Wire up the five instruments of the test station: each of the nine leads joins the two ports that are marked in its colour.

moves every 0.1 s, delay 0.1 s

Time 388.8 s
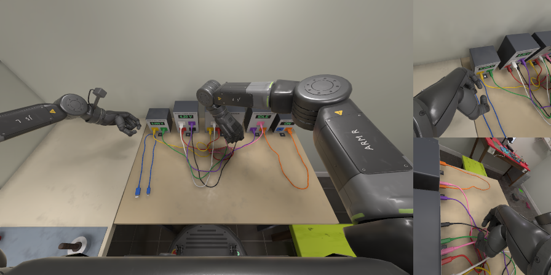C552 R524625345501600507575503433005t518532607i518562608m507543574r490540566l478539559e561554314 L428619348561573470496465406008t518470607i518436608m507457574r490460566l479461559e371552269 E500550

R488493488500519499500e490493501
R488492489500519499500e493494500
R488493488500519500500
R487494488500518500500
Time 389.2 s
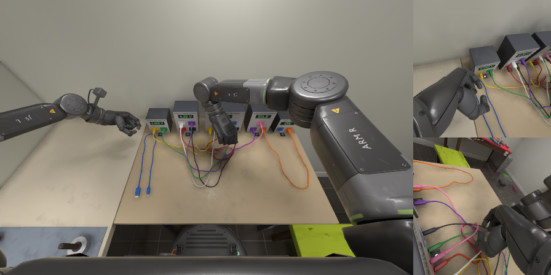C552 R519623341504600506556503417005t518532607i518562608m507543574r490540566l478539559e559552314 L428619348561573470496465406008t518470607i518436608m507457574r490460566l479461559e371552269 E500550

R486495488500519499500
R485496489500519499500
R485497489499517500500
R491498493499511500500
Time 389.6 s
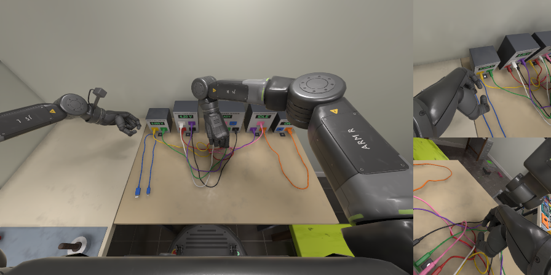C552 R513621336507600505532502405005t518532607i518562608m507543574r490540566l478539559e558553314 L428619348561573470496465406008t518470607i518436608m507457574r490460566l479461559e371552269 E500550

R498499497
hold
hold
hold
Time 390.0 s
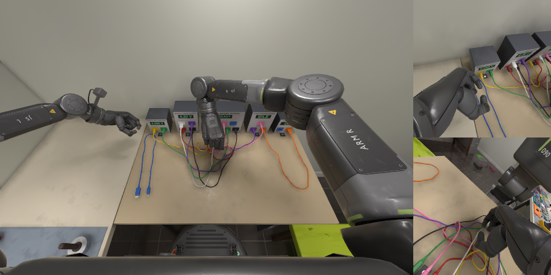C552 R510621335508600503522501402005t518532607i518562608m507543574r490540566l478539559e557553314 L428619348561573470496465406008t518470607i518436608m507457574r490460566l479461559e371552269 E500550

R493499494500508500500 L501499499501500501500
R485499490500516500500
R480500488500519500500
R480500488500519500500
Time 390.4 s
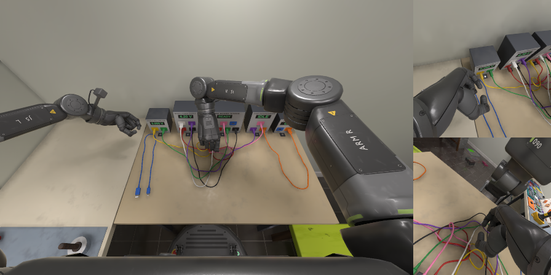C552 R506621332508600502508501400005t518532607i518562608m507543574r490540566l478539559e557554314 L428619348560574471497466406008t518470607i518436608m507457574r490460566l479461559e371552269 E500550

R479501488499519500500
R478502489499519500500
R476504489499519500500
R476505488499518500500
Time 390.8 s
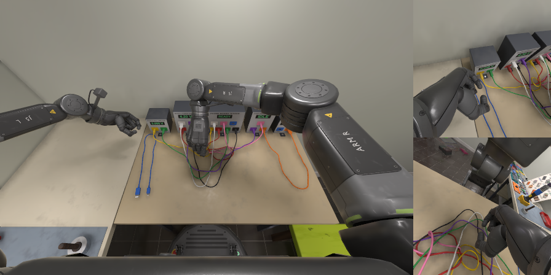C552 R495622327509600498476500403005t518532607i518562608m507543574r490540566l478539559e556557314 L428619348560574471497466406008t518470607i518436608m507457574r490460566l479461559e371552269 E500550

R475506488500518500500
R474506488500519500500
R473507489499519500500
R472508489499519500500
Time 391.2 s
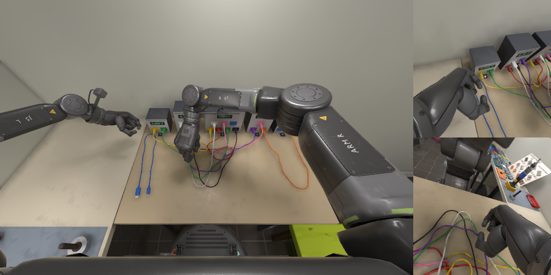C552 R486625323509599495454500411005t518532607i518562608m507543574r490540566l478539559e555558314 L428619348560574471497466406008t518470607i518436608m507457574r490460566l479461559e371552269 E500550

R472508489499519500500
R472509488500519501500
R472509488500519501500
R471509488499519501500
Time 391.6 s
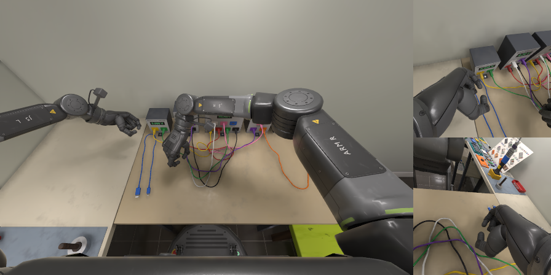C552 R473629318508599491431499427005t518532607i518562608m507543574r490540566l478539559e552561314 L428619348560574471497466406008t518470607i518436608m507457574r490460566l479461559e371552269 E500550

R471508489499519501500
R472508488500519500500
R473508488500518500500e491510498
R472508489499518501500e492518496
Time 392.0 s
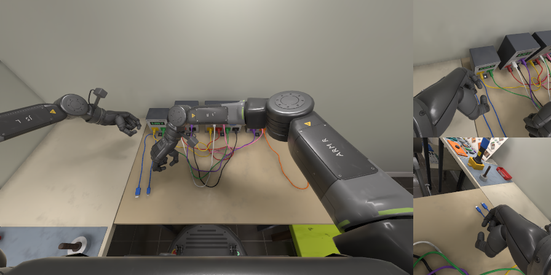C552 R459633313505599488413499451005t518532607i518562608m507543574r490540566l478539559e548564313 L428619348561574471497466406008t518470607i518436608m507457574r490460566l479461559e371552269 E500550

R471509488499519501500e491521495
R472508489500519501500e490518495
R475507489500517501500e490515495
R478505491500515501500e490511495
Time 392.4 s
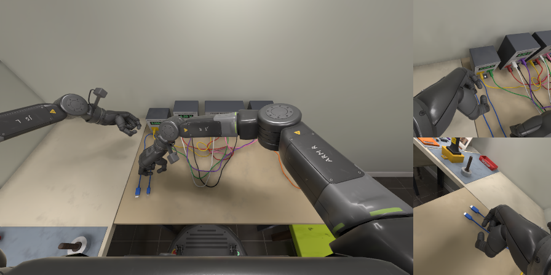C552 R448637309501599486404497473005t518532607i518562608m507543574r490540566l478539559e545570311 L428619348560574471497466406008t518470607i518436608m507457574r490460566l479461559e371552269 E500550

R485504493500511501500e492508496
R491503495500507501500e494507497
R497501498
hold
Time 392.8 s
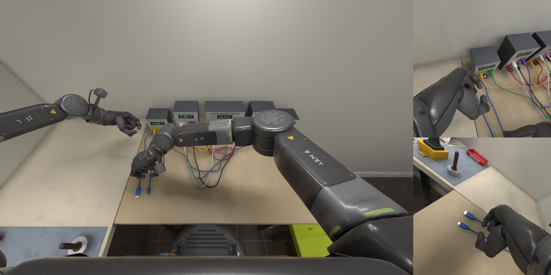C552 R442639307498599486401496487005t518532607i518562608m507543574r490540566l478539559e542574310 L428619348560574471497466406008t518470607i518436608m507457574r490460566l479461559e371552269 E500550

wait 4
R502498499
hold
hold
hold
R502502495
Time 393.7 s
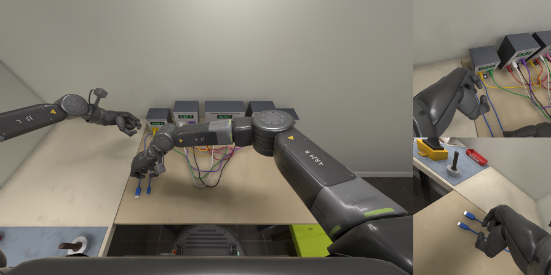C552 R442639307498599486401496487005t518532607i518562608m507543574r490540566l478539559e542574310 L428619348560574471497466406008t518470607i518436608m507457574r490460566l479461559e371552269 E500550

R502505491e501509498
R502510487e501518495
R502514485e501522493
R501514490e499519492
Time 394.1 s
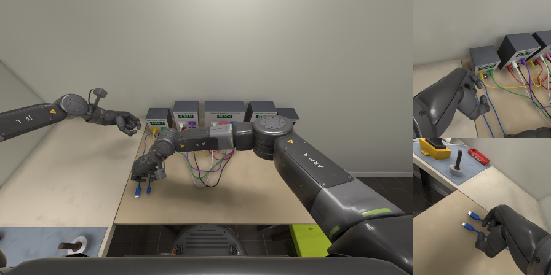C552 R443643302498599486401496487005t518532607i518562608m507543574r490540566l478539559e543580308 L428619348560574471497466406008t518470607i518436608m507457574r490460566l479461559e371552269 E500550

R501513494e498517493
R501509498e498514494
R501506499e498511495
R501502500500500500500
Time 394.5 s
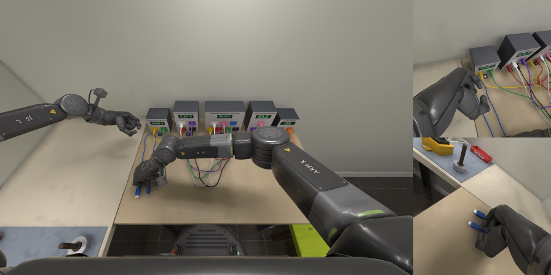C552 R443647301498599486401496487005t518532607i518562608m507543574r490540566l478539559e543585306 L428619348560574471497466406008t518470607i518436608m507457574r490460566l479461559e371552269 E500550

hold
hold
Rt500504500i501495500
hold
Rt500504500i501495500
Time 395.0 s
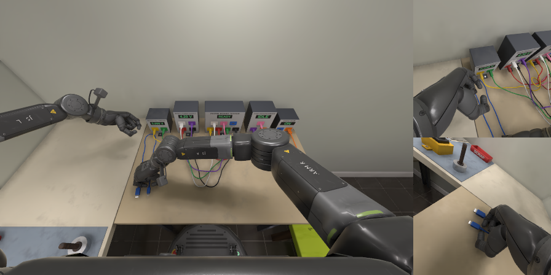C552 R443648301498599486401496487002t518534606i518559608m507543574r490540566l478539559e543586306 L428619348560574471497466406008t518470607i518436608m507457574r490460566l479461559e371552269 E500550

Ri500495500
Ri500495500
Rt500501500i501495499
Rt500500499i501497498
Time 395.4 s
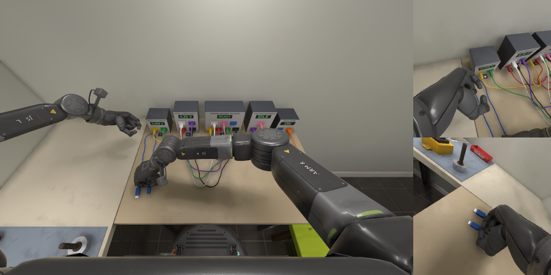C552 R443648301498599486401496487000t518537606i519554609m507543574r490540566l478539559e543586306 L428619348560574471497466406008t518470607i518436608m507457574r490460566l479461559e371552269 E500550

Rt500503498i501495497m500500498r500500499l501500499
Rm500500497r500500498l501501498
Rr500500498
Rm500500498r500500498l500501498
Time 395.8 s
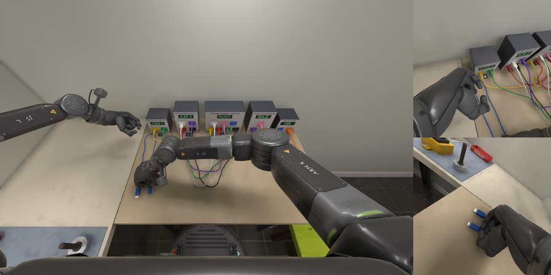C552 R443648301498599486401496487000t518537606i519552608m507543572r490540565l479539558e543586306 L428619348560574471497466406008t518470607i518436608m507457574r490460566l479461559e371552269 E500550

Rl500500499
R501497499
R501495499e499503499
R501490499e500505498
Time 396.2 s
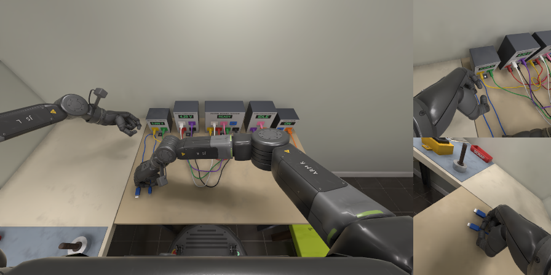C552 R443647301498599486401496487000t518537606i519552608m507544571r490540563l479540557e543586306 L428619348560574471497466406008t518470607i518436608m507457574r490460566l479461559e371552269 E500550

R501485498e500503499
R501483499
R501485500
R501489500
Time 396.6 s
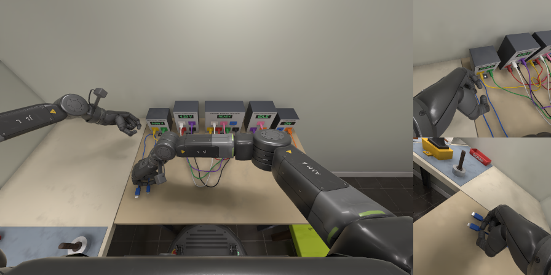C552 R443642301498599486401496487000t517537606i519552608m507544571r490540563l479540557e544587305 L428619348560574471497466406008t518470607i518436608m507457574r490460566l479461559e371552269 E500550

hold
hold
hold
R503497498500497500500
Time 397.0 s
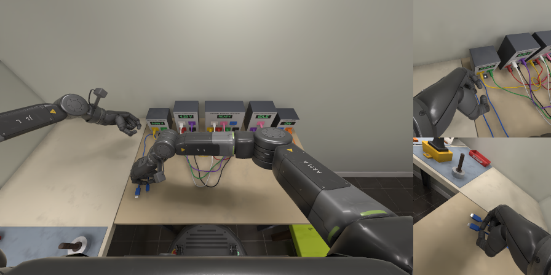C552 R443640301498599486401496487000t517537606i519552608m507544571r490540563l479540557e545586306 L428619348560574471497466406008t518470607i518436608m507457574r490460566l479461559e371552269 E500550

R507495498500493500500
R512491498500488500500
R517489497500484500500
R519486496500482500500
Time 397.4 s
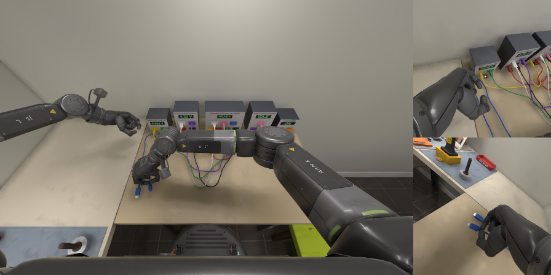C552 R447637301500599486404496472000t517537606i519552608m507544571r490540563l479540557e546585307 L428619348561574471497466406008t518470607i518436608m507457574r490460566l479461559e371552269 E500550

R520486496500481500500
R520487497499480500500
R521488498499480500500
R520489499500480500500
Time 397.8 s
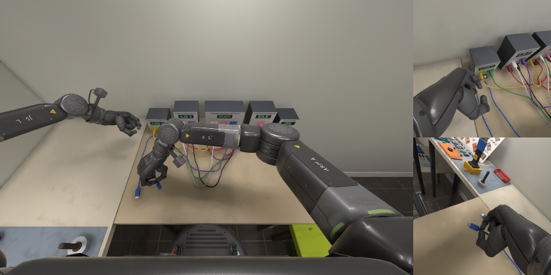C552 R454633300504599486414496449000t518537606i519552608m507544571r490540563l479540557e548583308 L428619348560574471497466406008t518470607i518436608m507457574r490460566l479461559e371552269 E500550

R521489500500480500500
R521490500500480499500
R521491501500481499500
R521491501500480500500
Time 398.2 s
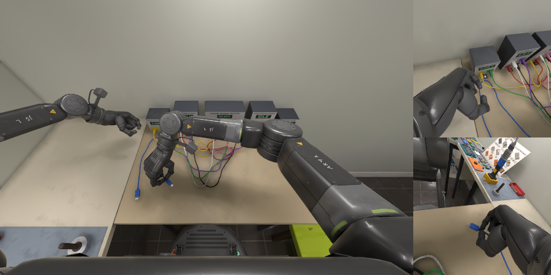C552 R464628300508599488435496424000t518537606i519552608m507544571r490540563l479540557e548580309 L428619348560574471497466406008t518470607i518436608m507457574r490460566l479461559e371552269 E500550

R521491502500480500500
R521490501500480500500
R521490501500481499500
R521491502500481499500
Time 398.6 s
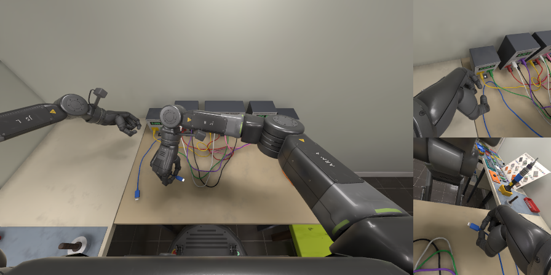C552 R473625301511599491459496409000t518537606i519552607m507543571r490540563l479540557e548577310 L428619348560574471497466406008t518470607i518436608m507457574r490460566l479461559e371552269 E500550

R522493503500480500500e498484505
R522494504500480500500e500483505
R523495506500480500500
R524497506500480500500
